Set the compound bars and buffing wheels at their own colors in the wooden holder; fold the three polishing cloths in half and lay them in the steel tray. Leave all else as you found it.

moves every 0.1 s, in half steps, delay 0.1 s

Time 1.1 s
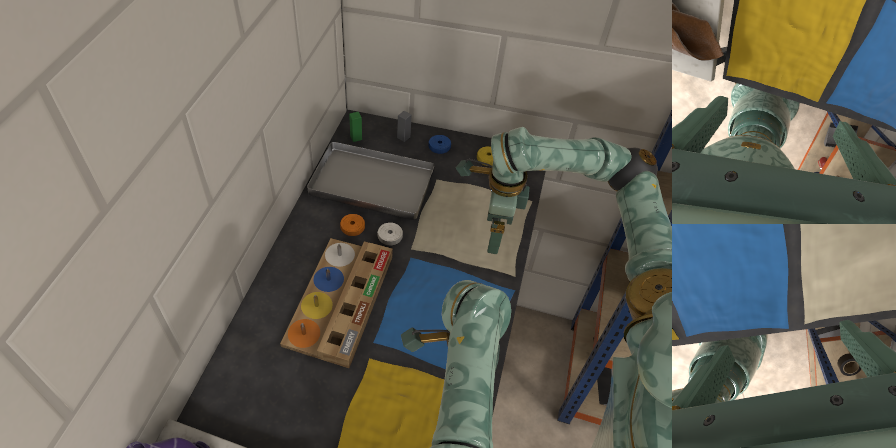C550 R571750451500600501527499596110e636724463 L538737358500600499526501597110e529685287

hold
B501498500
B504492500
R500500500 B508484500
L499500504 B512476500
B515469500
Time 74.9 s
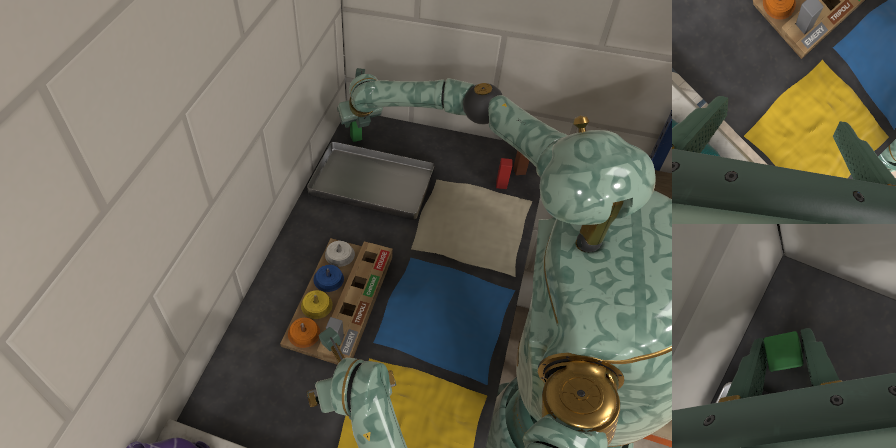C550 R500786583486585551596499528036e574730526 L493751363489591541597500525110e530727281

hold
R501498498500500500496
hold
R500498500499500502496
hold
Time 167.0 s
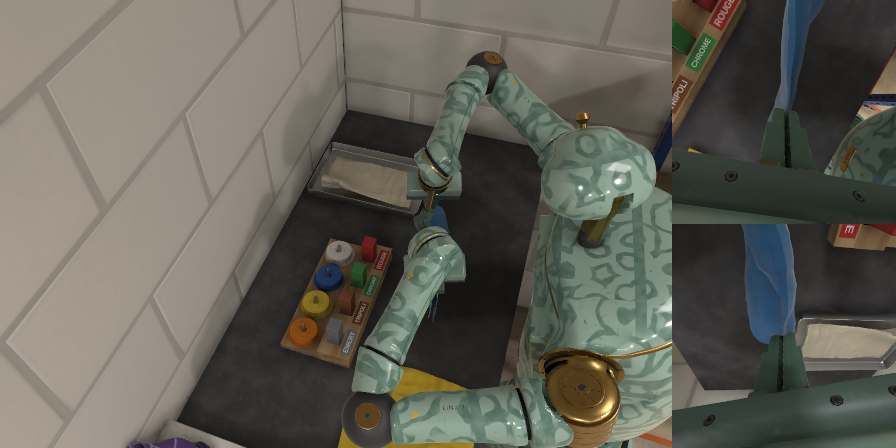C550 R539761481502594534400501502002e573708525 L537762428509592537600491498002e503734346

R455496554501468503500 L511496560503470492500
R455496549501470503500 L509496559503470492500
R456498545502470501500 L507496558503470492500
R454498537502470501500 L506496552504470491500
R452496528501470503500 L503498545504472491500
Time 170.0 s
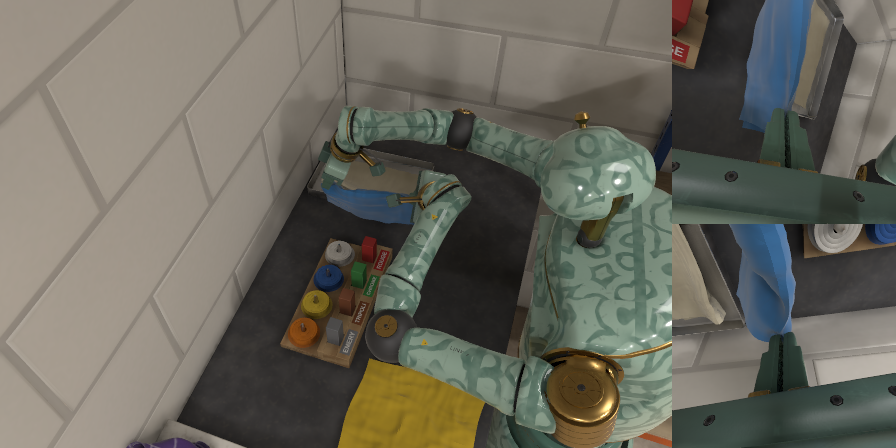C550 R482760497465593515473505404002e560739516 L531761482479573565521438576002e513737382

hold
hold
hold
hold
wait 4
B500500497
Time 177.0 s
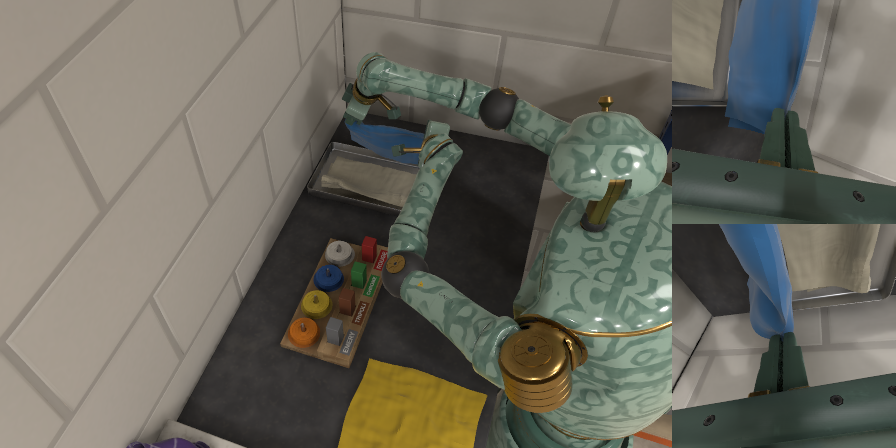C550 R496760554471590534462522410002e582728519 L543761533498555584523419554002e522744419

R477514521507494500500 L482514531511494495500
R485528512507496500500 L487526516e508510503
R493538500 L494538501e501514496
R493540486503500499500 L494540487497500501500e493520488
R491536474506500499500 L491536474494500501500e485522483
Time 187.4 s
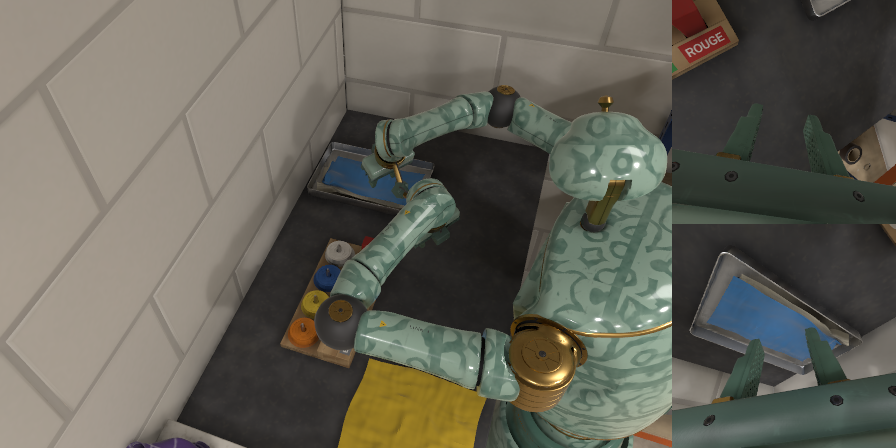C550 R518767505492592537409509459044e584725521 L539768456510594534588476540044e492722379

R548496460494534501500 L490496438492534509500
R545498453494534501500 L484498437492534509500
R537500445497534501500 L478502432492534509500
R528502437497534501500 L468504428493534507500
R520506430497534501500 L457506424493534507500e493516423
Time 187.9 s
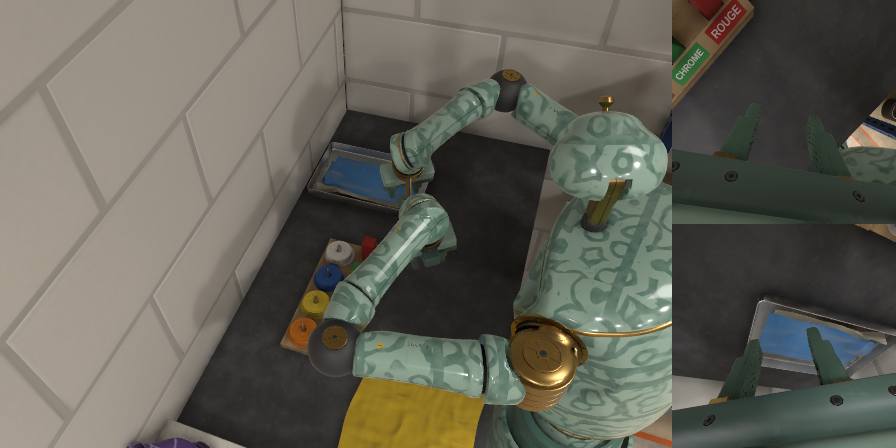C550 R528767492501594535401506488047e582714519 L534767438513596524598484511047e489722364

R517508425499534502500 L451508422493534507500
R514508421499534502500 L451510422494534508500
R514508421499534502500e460480452 L452510425494534508500
R514508418500534500500 L451510426494534508500
R514508418500534500500 L451510429494534508500
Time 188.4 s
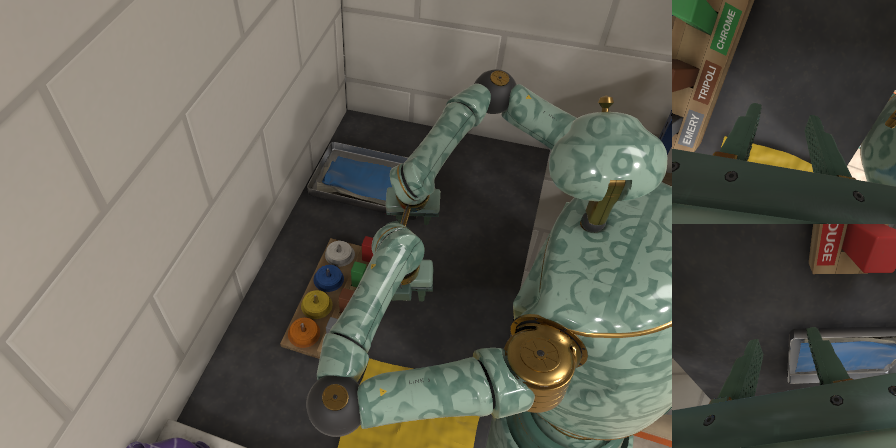C550 R531769473509594533402504517047e574708510 L523770420513598516598490483047e490725346

R513506415501534503500 L451508429493534510500
R513508412501532503503 L453508430493534510503
R512508410501532503500 L455508434494534508500
R510508408499534502500 L454508438496534509500
R510508413499532502500 L458508441498532511500
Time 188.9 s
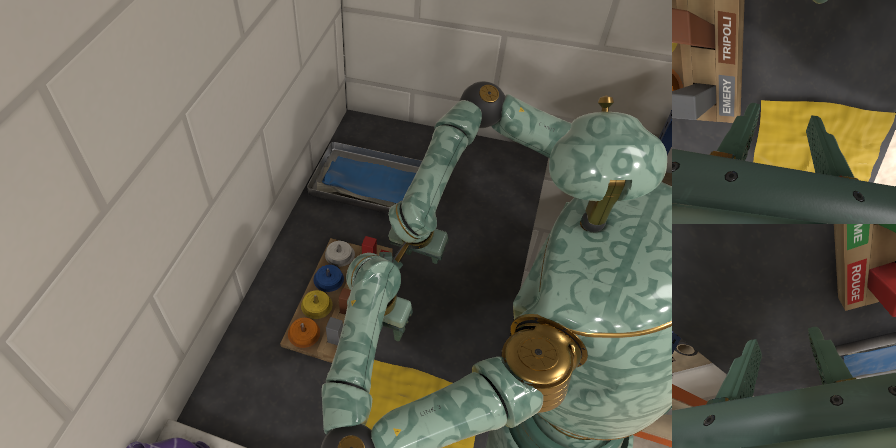C550 R534771449517594530412501547050e565702492 L510772401510599508588495453050e495727327

R507506421501528503500 L462508446497528508500
R506504430502524501500e483500443 L469506456497524508500
R505504441500520500500e487506455 L476504465498520506500
R503504456499516502500 L482504473499516504500
R502504468499512502500 L486502481499512504500
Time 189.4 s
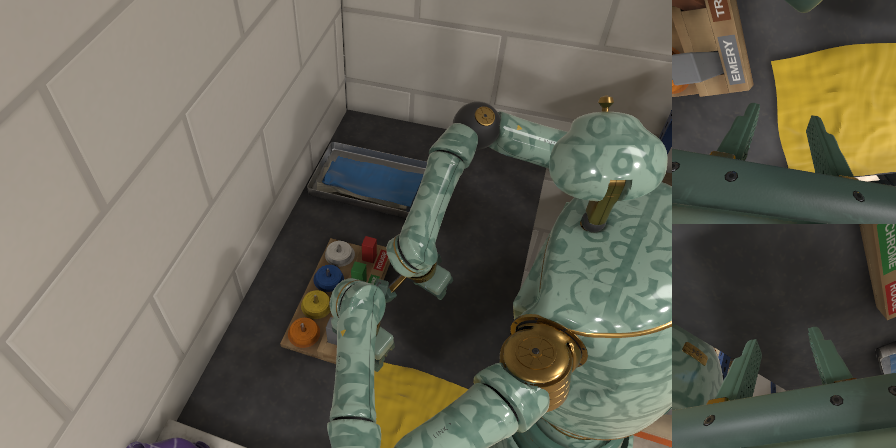C550 R536773429523594526426500567050e559701474 L501774388505600505574500433050e502728314

R504502483
hold
hold
hold
B500500501
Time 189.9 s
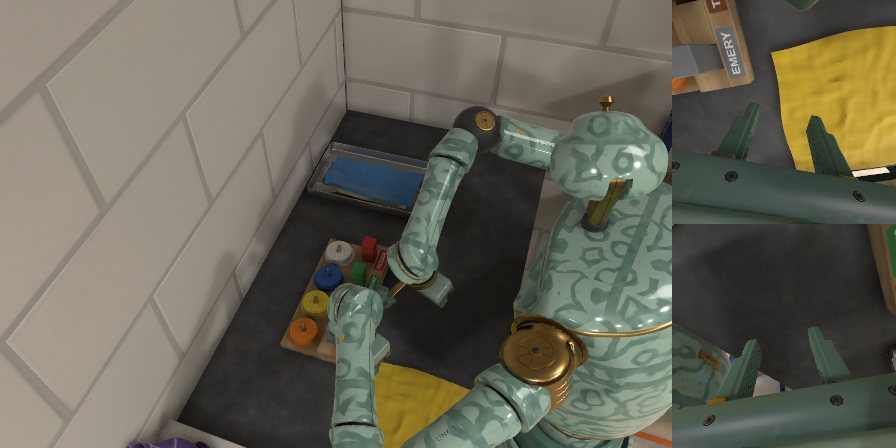C550 R536773427523594525428500569050e558701472 L500774387504600505572500431050e503728313

B500500509
B500500523
B500500538
B500500552
B500500562
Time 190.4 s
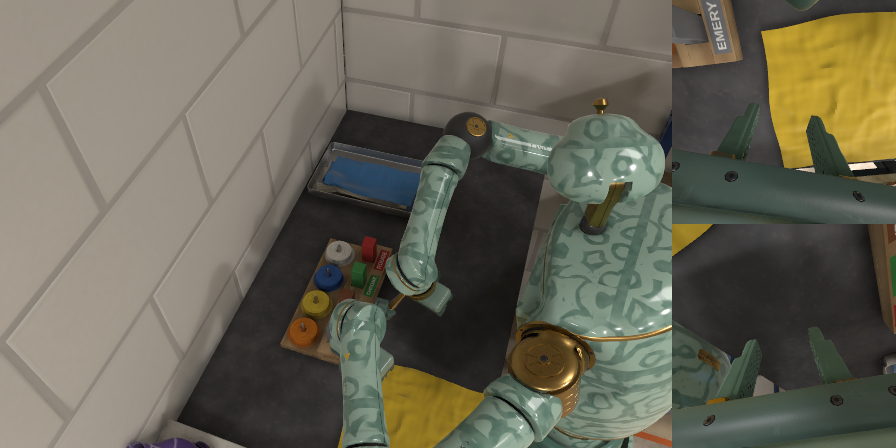C550 R533773420521594527422500563050e554701468 L501774377504600505578500437050e508728305

B500500568
B500500569
B500500566
B500500558
B500500547
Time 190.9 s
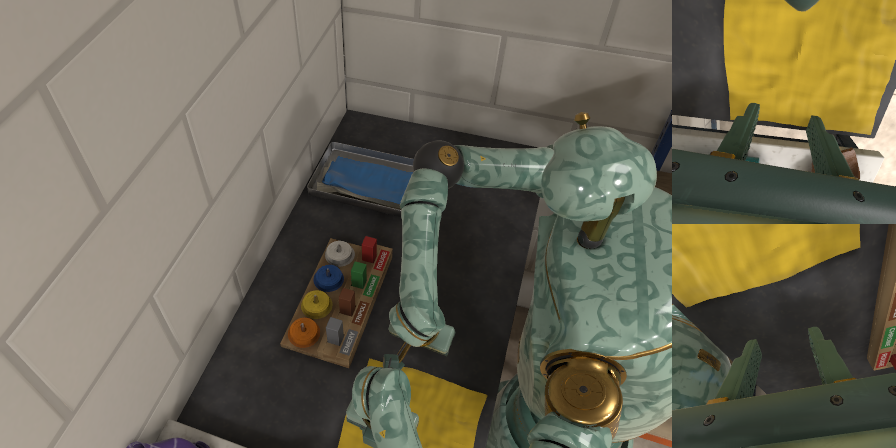C550 R530773395513594532408500540050e535701446 L510774345502600506592500460050e539728277

B500500534
B500500518
hold
hold
hold
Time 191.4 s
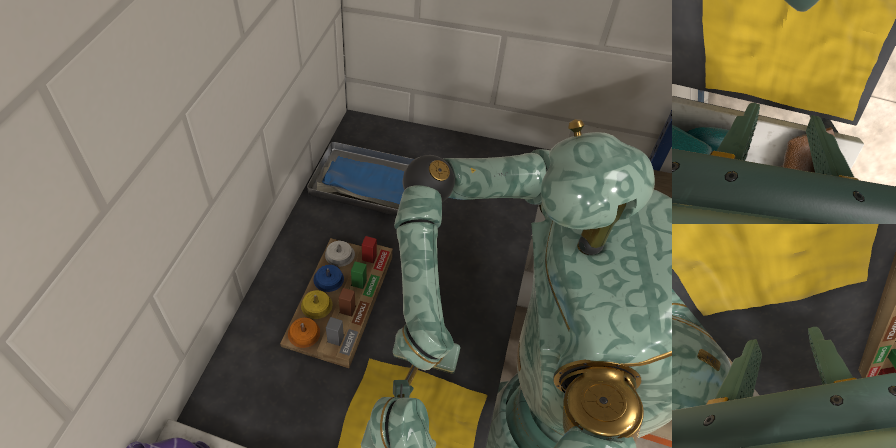C550 R530773389511594532406500533050e532701440 L513774338502600506594500466050e547728272

hold
hold
R502508501 L502508501
R503518499 L502518501
R501526498 L503528502
R501532498 L503534502500498500500
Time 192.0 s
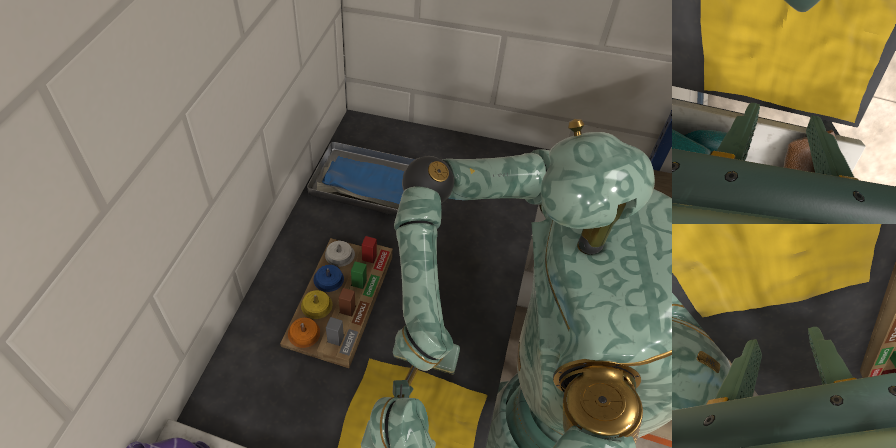C550 R530775389511594532406500534050e532703440 L513776338502600506594500466050e547728272

R504540498500498500500 L503540502
R504544498 L503544502
R502546497 L505548503501498498500
R502544497e493546500 L505548503
R504542498e492554504 L503544502
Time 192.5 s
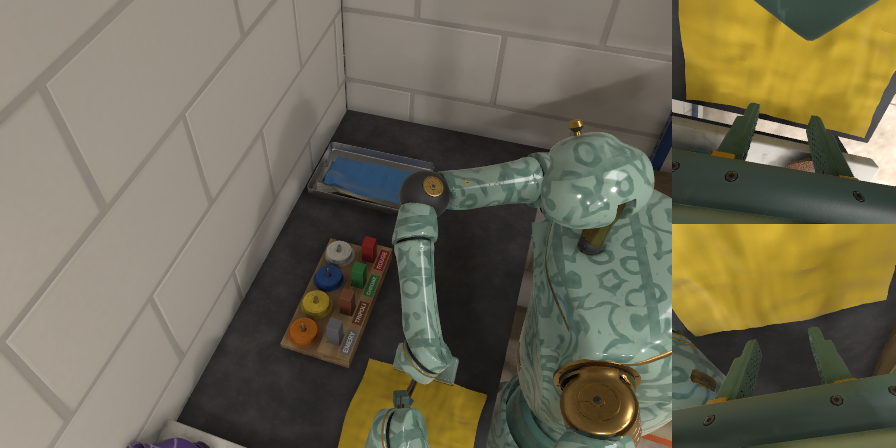C550 R531788389511594533406500533050e530713438 L515789339503600506595499468050e547734272

R503540499 L503540502
R501536498499498502500 L502536501
R501528498 L501528498
R502520501 L501520498
R502514501 L502514501
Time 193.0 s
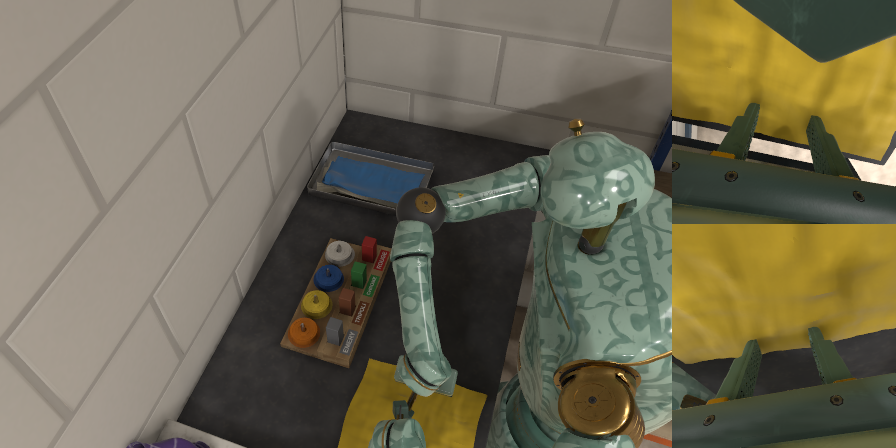C550 R531797388511594533405500532050e530721438 L515799339503600506595499467050e548737273

L502508501
R500504500
L502506501502498501500
hold
hold
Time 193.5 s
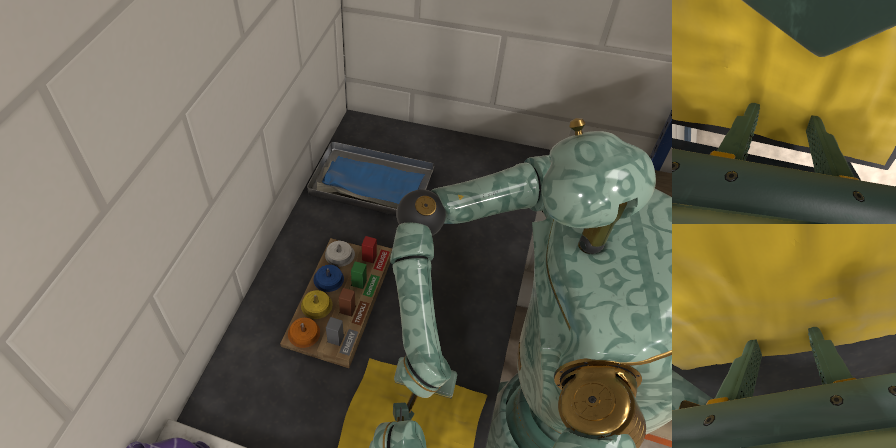C550 R531798388511594533405500532050e530722438 L515800339502600506595500468050e548737273

R500504500500500500492 L501506503502500501492
hold
L499506502502500501500
R500504500 L497506501502500501503
R500504500500500500497 L497506501502500501497
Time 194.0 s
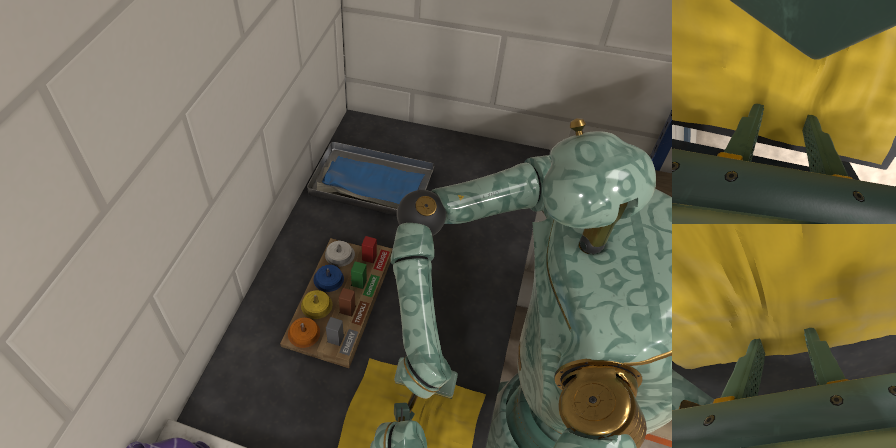C550 R531798388511594533405500532042e530722438 L515800339503600506595499468043e548737273

hold
R499504502500502500492 L496506502502500501493
hold
R499504502500500500500
R499504502500500500497 L499506502502500501495
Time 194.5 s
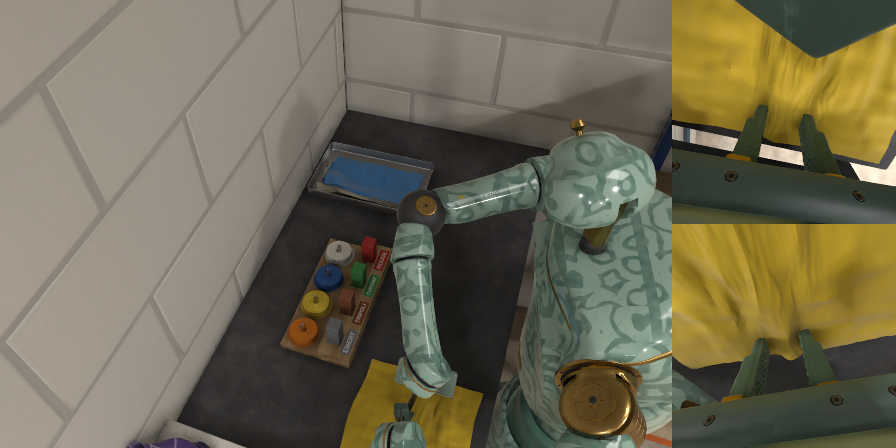C550 R531798388511594532405500532032e530722438 L515800339503600506595499468033e548737273

hold
R499504502500500500492 L497506501502500501493
hold
R499504502500500500496 L497506501499498502495
hold
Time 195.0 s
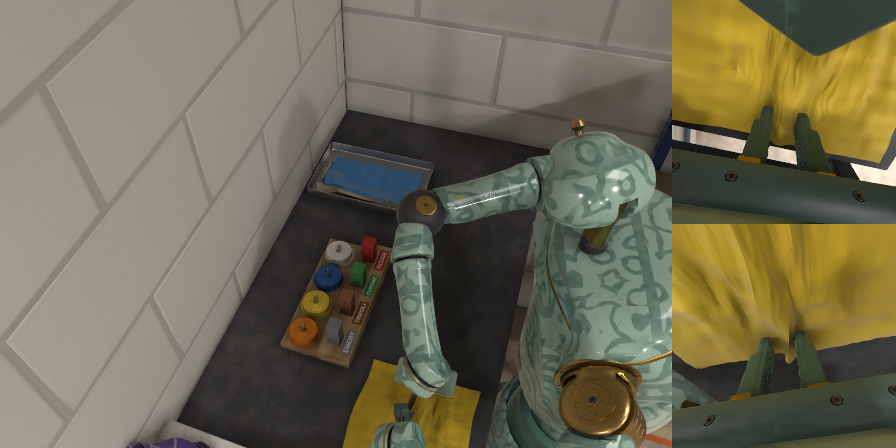C550 R531798388511594532405500532019e530722438 L515800339503600506595500468019e548737273

R499504502500500500493 L499506502502500501494
hold
R499504502502500501493 L500506500500500500493
R499504502502500501494 L500506500500500500493
L500506500500500500495
